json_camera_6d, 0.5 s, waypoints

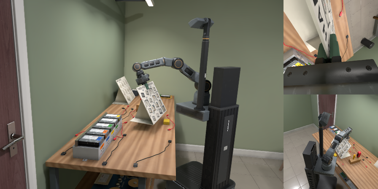R 41 -50 1751, 43 90 3, 84 -39 -38, 3. Base. Camera 598, 3 -98 -20
{"arm": {"position": [0.041, -0.050, 1.751], "rotation": [0.331, -0.188, 0.925, 0.838, -0.392, -0.380], "gripper": 0.003}, "base": [0.000, 0.000, 0.000]}

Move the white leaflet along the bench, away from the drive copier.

{"arm": {"position": [0.088, -0.189, 1.749], "rotation": [0.310, -0.189, 0.932, 0.915, -0.207, -0.346], "gripper": 0.000}, "base": [0.000, 0.000, 0.000]}
